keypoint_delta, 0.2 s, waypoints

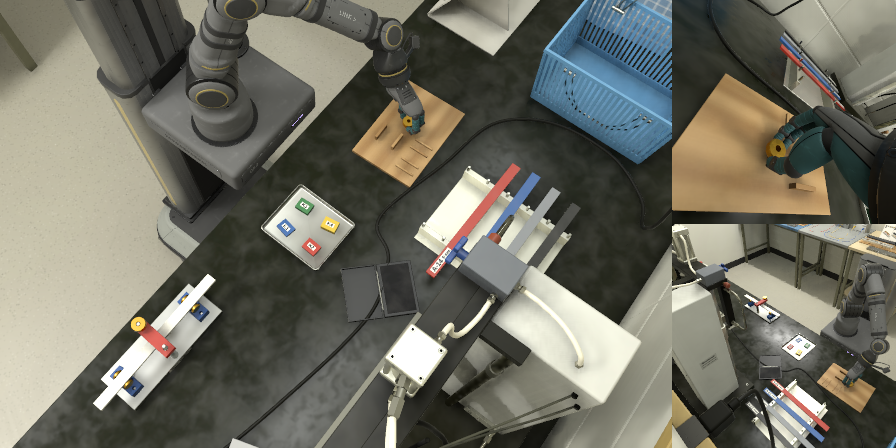R 157 1244 734, 0 100 0, 51 0 -86, 20, tips 12 22 104, 20 55 105, 5 54 105. Base. Camera 1222, 0 93 37, 100 0 0

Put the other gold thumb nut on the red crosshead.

R500490500508500487492500513t501505499i499496499m500499500 B501501500
